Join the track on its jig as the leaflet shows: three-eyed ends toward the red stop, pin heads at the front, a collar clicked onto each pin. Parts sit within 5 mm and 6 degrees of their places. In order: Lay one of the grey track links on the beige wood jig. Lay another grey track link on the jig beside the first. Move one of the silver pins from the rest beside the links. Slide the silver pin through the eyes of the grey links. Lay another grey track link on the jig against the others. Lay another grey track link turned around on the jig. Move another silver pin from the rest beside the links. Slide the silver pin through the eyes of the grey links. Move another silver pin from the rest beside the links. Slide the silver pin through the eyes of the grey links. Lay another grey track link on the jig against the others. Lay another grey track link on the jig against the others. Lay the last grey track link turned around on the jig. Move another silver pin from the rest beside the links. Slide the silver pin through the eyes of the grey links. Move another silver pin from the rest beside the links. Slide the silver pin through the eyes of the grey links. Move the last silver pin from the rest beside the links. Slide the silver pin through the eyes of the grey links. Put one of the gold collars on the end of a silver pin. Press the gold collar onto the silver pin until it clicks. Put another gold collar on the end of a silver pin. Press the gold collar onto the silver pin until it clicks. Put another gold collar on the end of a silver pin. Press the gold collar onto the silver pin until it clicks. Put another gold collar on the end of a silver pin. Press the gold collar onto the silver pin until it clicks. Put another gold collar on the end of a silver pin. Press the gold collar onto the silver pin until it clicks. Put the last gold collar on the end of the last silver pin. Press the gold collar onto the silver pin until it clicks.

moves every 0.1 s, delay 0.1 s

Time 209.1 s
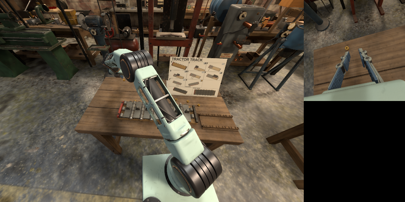C550 R436636438505578562600500492034e483553329

R481505536511499500500
R487508523508499500500
R494505512
hold
hold
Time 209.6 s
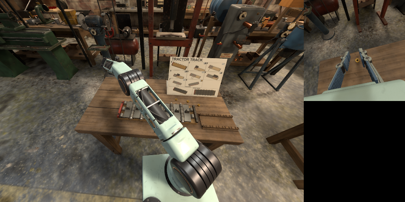C550 R430638450506571570600500492034e478569332

hold
hold
hold
R500507500504500499500
R500514500509500499500
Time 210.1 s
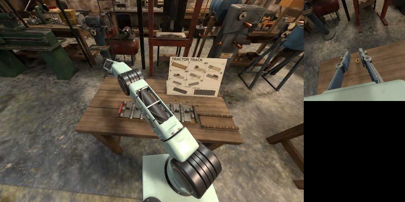C550 R430639450506569572600500492034e477569331

R499520499512500499500
R501522498514500499500
R501522498514500499500
R500519499512500499500e479520485
R499514499508501499500e486520491
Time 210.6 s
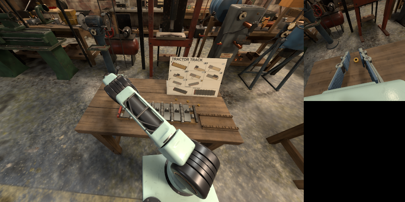C550 R430651449506550586600500493034e466574322

R501512500505501500500e489517491
R500511499503500500500e494512496
R500511499
R500506500
hold
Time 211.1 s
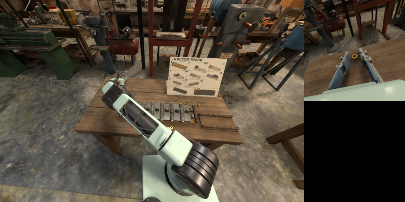C550 R430656449507545589600500492034e463580321

R500502500500500500466
hold
hold
hold
hold
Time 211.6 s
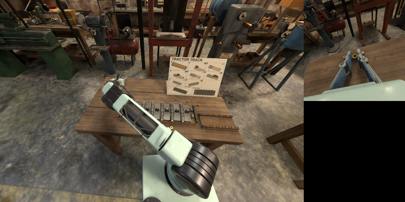C550 R430656449507545589600500492018e463580320

hold
hold
hold
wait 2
R504490497497500500500
R508480492494500500500
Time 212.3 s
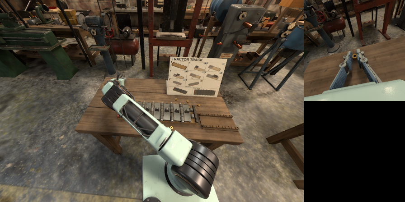C550 R431655448507546588600500492017e463578320

R514480484489500501500
R521490477485501501500
R523495473483500501500
R522496472482500501500
R522496472481500502500
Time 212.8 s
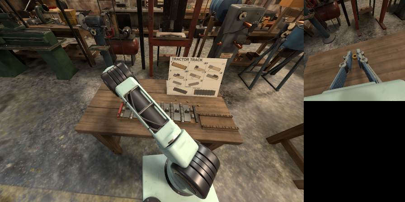C550 R441648436506568573600500492017e475553322

R523497473481500502500
R523496473481500501500
R523496472481500501500
R523496472481500501500
R523496472481500502500
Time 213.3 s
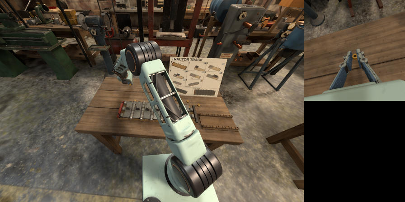C550 R454647421504588547600500493017e496539328

R523495472481500502500
R524496472481500501500
R524496472481500501500
R523495473481500501500
R523495472481500501500
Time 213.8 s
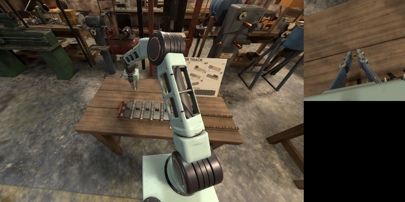C550 R467644406501599515600500493017e512536331

R523496471481500502500
R524496472481501502500e523506509
R524495473481500501500e521509510
R523497474482500501500
R521500475483500501500
